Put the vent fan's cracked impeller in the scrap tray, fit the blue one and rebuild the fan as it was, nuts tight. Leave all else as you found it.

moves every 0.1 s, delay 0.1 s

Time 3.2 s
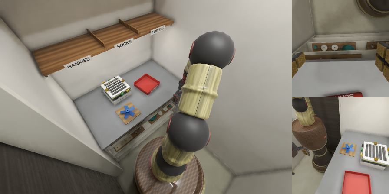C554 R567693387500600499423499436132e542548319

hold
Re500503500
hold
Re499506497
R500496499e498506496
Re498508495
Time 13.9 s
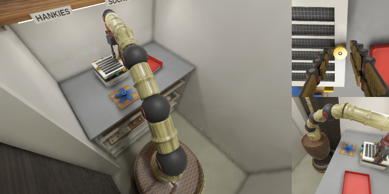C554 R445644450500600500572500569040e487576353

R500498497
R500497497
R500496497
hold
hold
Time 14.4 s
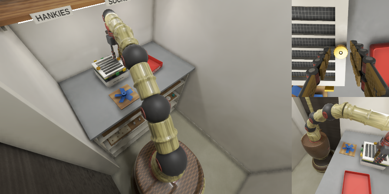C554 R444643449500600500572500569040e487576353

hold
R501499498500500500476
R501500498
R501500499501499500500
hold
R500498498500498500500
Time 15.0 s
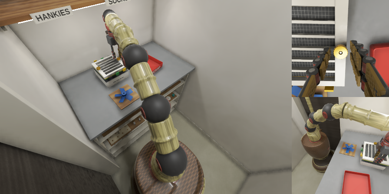C554 R445644450500600500571500570040e488575352

R500498498500495500500
R500498498500481500500
R501498499500465500500
R500498499500451500500
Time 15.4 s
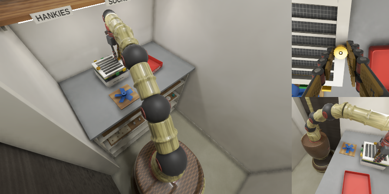C554 R445644449500600500564500577026e487576352

R499498499501444500500
R499498499501441500500
R499498499501440500500
R499498498501440500500
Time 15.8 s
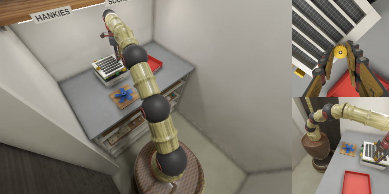C554 R445644450500600500486500599025e487576353

R499498498501440500500
R499498498501440500500
R499498498501440500500
R499498498500440500500
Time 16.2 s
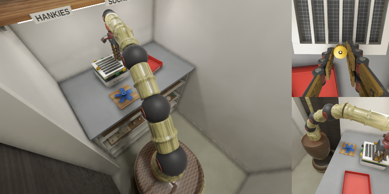C554 R445644450500600500424500565025e487576353

R499498498500440500500
R499498497500440500500
R499498497500440500500
R500498497500440500500
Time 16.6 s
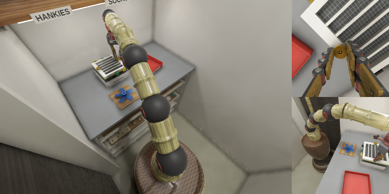C554 R445644450500600500403500477025e487576353

R500498497500440500500
R500498497501440499500
R500498497501440499500
R500498497501441499500
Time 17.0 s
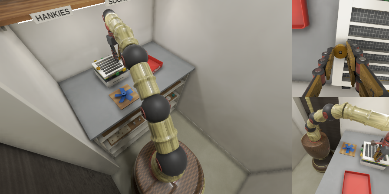C554 R444644450500600500452500413025e487576352

R500498498500441499500
R501498498500440499500
R501498498501440499500
R501498498501440500500
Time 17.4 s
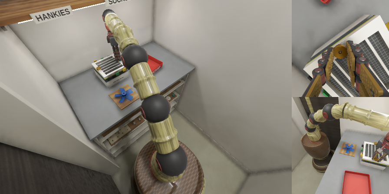C554 R444644450500600500532500405025e487576353

R501498498501440500500
R501498498501440500500
R501498499501441500500
R500498499501446500500
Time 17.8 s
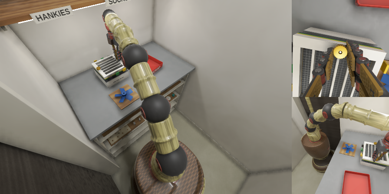C554 R445644449500600500591500459025e487576353

R500498499501455500500
R500498499501472500500
hold
hold
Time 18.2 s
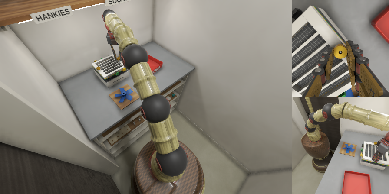C554 R445644449500600500599500511025e487576353

hold
R500498499501501500510
R500498499501501500509
R500498499501502500500
R500498499501505500500
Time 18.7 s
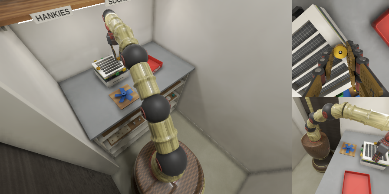C554 R445644450500600500599500511028e487576353

R500498498500514500500
R500498498500526500500
R500498498500541500500
R500498498500552500500
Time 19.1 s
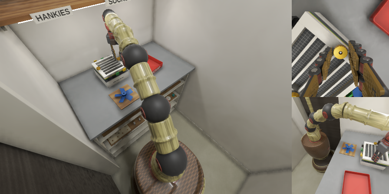C554 R445644449500600500597500477034e487576352

R500498498500558501500
R500498498500560501500
R501498498500560500500
R501499499500560500500
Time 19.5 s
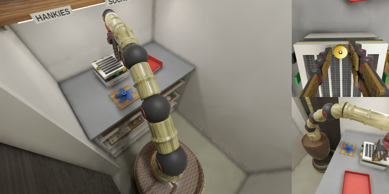C554 R445643449500600500550500413034e487575352

R500499499500559500500
R500498498500559500500
R500498498500560500500
R500498498500560500500
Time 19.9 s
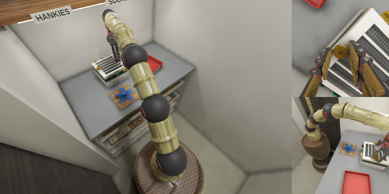C554 R444644450500600500470500405034e487576353

R501498498500560501500
R501498498500559501500
R501498498500560500500
R500499498500560500500
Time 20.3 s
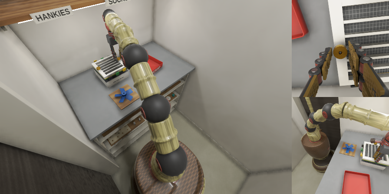C554 R445643450500600500409500458034e487576353

R500499499500560500500
R501497498500559501500
R501497498500559501500
R501498498500560500500
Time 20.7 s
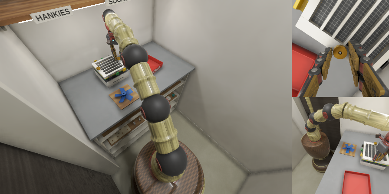C554 R445643450500600500408500538034e488575352

R500499498500560500500
R500499498500558500500
R500497498501548500500
R501498498500536500500
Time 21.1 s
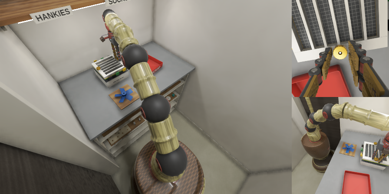C554 R445644450500600500461500592034e487576352

R500498498500520501500
R500499498500508501500
hold
hold
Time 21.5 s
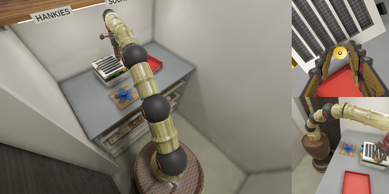C554 R445643450499600500479500598034e488575352

hold
R501499498500499499483
hold
hold
hold
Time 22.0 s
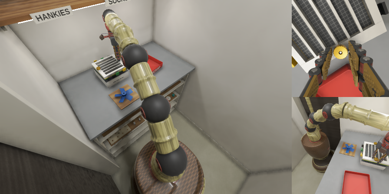C554 R445644449500600500478500597033e487576353

R500497498500498500500
R501497498500495500500
R501497498500486500500
R501498498500475500500
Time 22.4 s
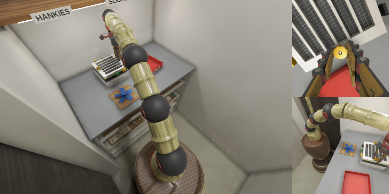C554 R445644449500600500475500597026e487576352

R501498498500460500500
R500497498500448500500
R500497498500442500500
R500497498500440500500
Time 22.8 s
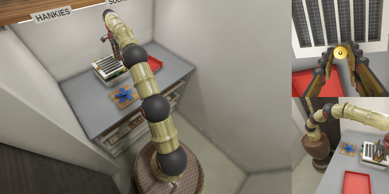C554 R445644450500600500424500565025e487576352

R500497498500440500500
R500497498500440500500
R500497498500440500500
R500497498500440499500
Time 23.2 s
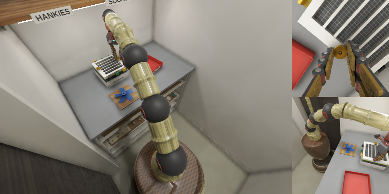C554 R445644450500600500401500488025e487576352

R500497498500440499500
R500497498501441500500
R500497498501441500500
R500497498501440499500
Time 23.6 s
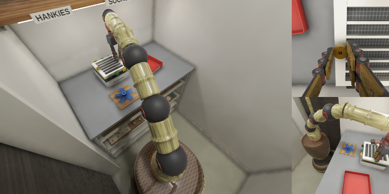C554 R445644449500600500442500419025e488575352

R500497498500440499500
R500497498501440499500
R501497498501440500500
R501497498500440500500
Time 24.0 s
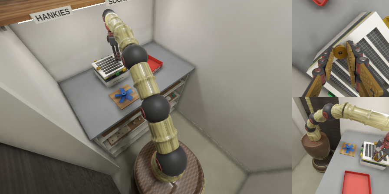C554 R445644449500600500521500402025e487576352

R501497498501440499500
R500497498501440500500
R500497498500440500500
R500497498500442500500
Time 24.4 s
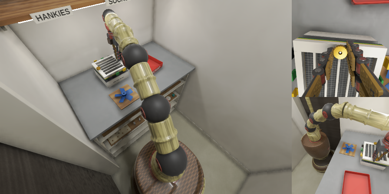C554 R445644449500600500586500450025e487575352

R501497498500452500500
R501497498500464500500
R500497498501480500500
hold
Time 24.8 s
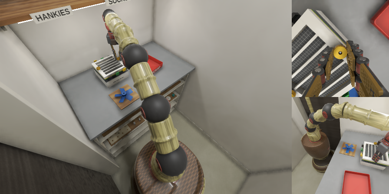C554 R445644449500600500600500509025e488575352

hold
R500497498500500500500
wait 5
R500496498
hold
hold
R500496498500500500510
R500496498500501500509
R500496498500502500500
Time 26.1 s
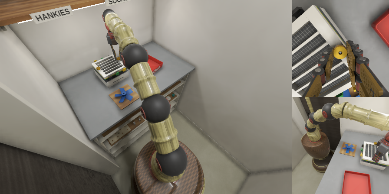C554 R445644449500600500599500511025e488575352

R500496497500504500500
R501500497500513500500
R500500498500525500500
R500499499500541500500
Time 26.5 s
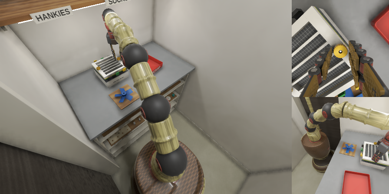C554 R445643449500600500600500499034e488575352

R500499498500552500500
R501499498500558500500
R501498498500560500500
R500498499500560500500
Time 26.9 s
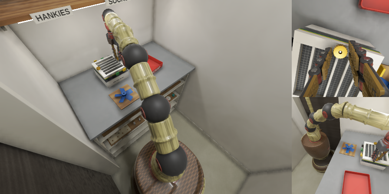C554 R445643449500600500581500441034e487575352

R500498499500560500500
R500498498500560500500
R501498498501560501500
R501498498501559501500
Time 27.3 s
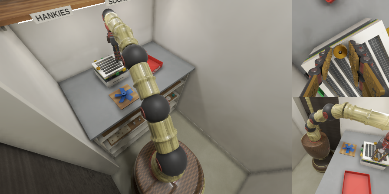C554 R445643449500600500500500400034e487575352

R501498498500559500500
R500499498500560500500
R500500499500560500500
R500497498500560501500
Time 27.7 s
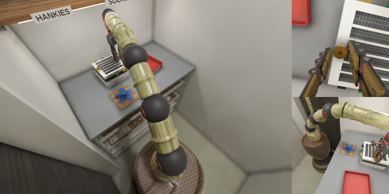C554 R445643450500600500427501432034e487576352

R501497498500559501500
R501498498500559500500
R501499498500560500500
R500499498500560500500
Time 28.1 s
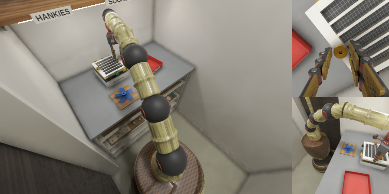C554 R445643450500600500400500508034e487576353

R500497498501560501500
R500497498501559500500
R501498498500558500500
R500499498500549500500
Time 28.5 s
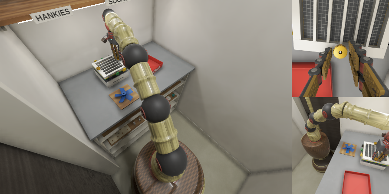C554 R445643450501600500438500579034e487576353

R501499498500536501500
R500497498501520501500
hold
R500498498500501500500
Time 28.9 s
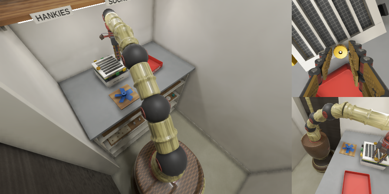C554 R445643449500600500477500597034e488575352

hold
hold
R500499498500500500482
R501500498500499500500
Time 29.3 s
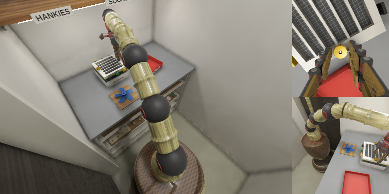C554 R445643450500600500478500598034e488575352

hold
R501500498500499500500
R500499498500499500500
R500498498500496500500
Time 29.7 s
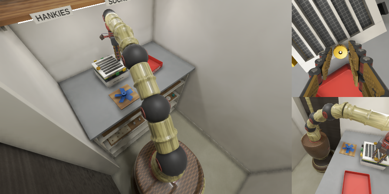C554 R445644450500600500477500597029e488576353

R500498498500486500500
R500498498500474500500
R500498498500459500500
R500498498500448500500
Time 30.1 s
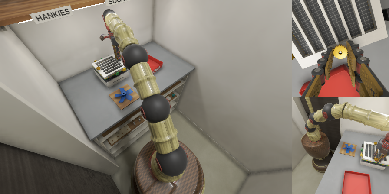C554 R445644450500600500454500589026e487576353

R500498498500442500500
R500498497500441500500
R500498497500440500500
R500498498500440499500
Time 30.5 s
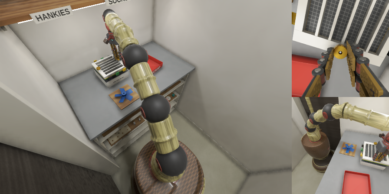C554 R445644450500600500404500529025e488576353

R501498498500440499500
R501498498500440500500
R501498498500440500500
R501498498501441500500
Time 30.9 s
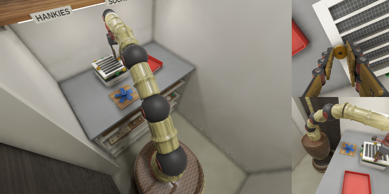C554 R445644450500600500414500448025e488576353

R501498498501441500500
R501498498500440499500
R501498498500440499500
R501498498500440499500
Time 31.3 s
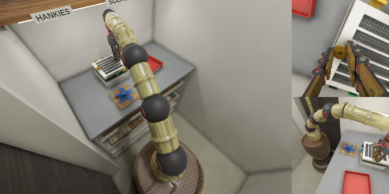C554 R445644450500600500480500402025e487576353

R501498498500440500500
R501497498500440500500
R501497498500440500500
R501497498501440500500
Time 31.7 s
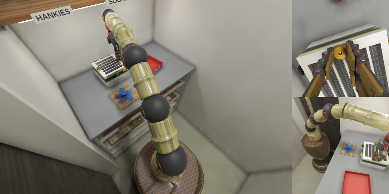C554 R445644449500600499559500419025e487576353

R501497498501440500500
R501497498500442500500
R501497498500452500500
R501497498500464500500
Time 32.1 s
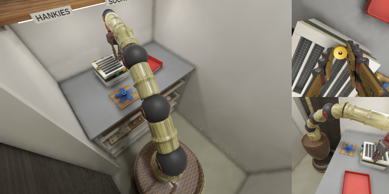C554 R445644449500600500599500487025e488576353

R501498498500480500500
hold
hold
hold
